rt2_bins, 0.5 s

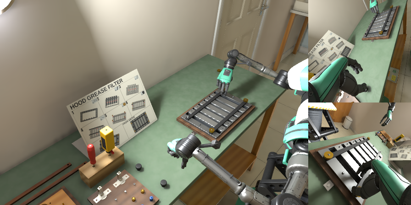R 499 -278 57, 0 -1 -100, -6 100 -1, 38, tips 17 18 125, 24 71 126, 6 71 125, -10 40 66, -21 39 59. L 469 401 155, 0 1 -100, -63 78 1, 37, tips 15 -21 125, 24 -73 125, 7 -73 125, -10 -40 66, -21 -40 59. Base. Camera 226 1054 991, 39 -68 -62, -86 -50 1

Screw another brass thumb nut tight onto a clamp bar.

0 149 130 128 128 127 128 176 126 129 128 128 128 128 128 128 128 128 128 128 128 128 128 128 128 128 128 128 128 157 128 128 128 128 128 128 128 128 128 128 128 128 128 128 128 128 128 128
